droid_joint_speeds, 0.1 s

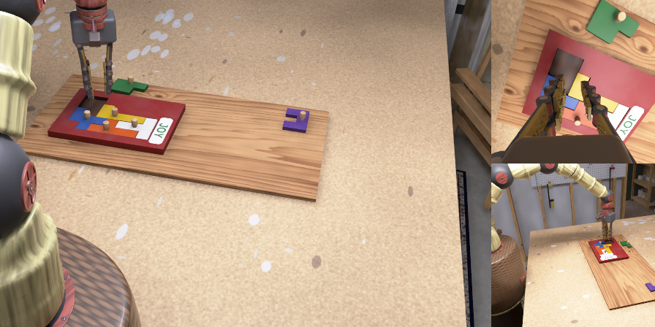R joints -32 47 24 59 0 48 -14, 674 388 88, 3 4 -100, 72 -70 0, 26. Torso joints 416. Base. Camera -283 -512 864, 70 37 -61, 51 -86 6

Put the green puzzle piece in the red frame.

[0.10, 0.36, -0.20, -0.42, 0.02, 0.02, 0.16, 0.80, 0.000, 0.000, 0.000, 0.00]
